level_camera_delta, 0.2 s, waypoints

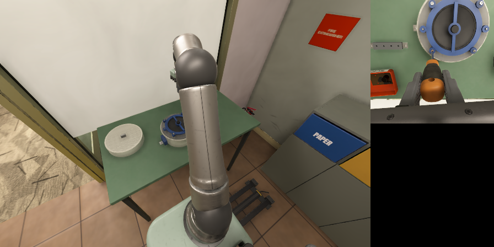R -18 426 659, 0 100 0, -82 0 -57, 31. Base. Camera 723, 0 73 68, 100 0 0

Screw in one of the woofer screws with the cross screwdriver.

R500502500500513500491 B500500500
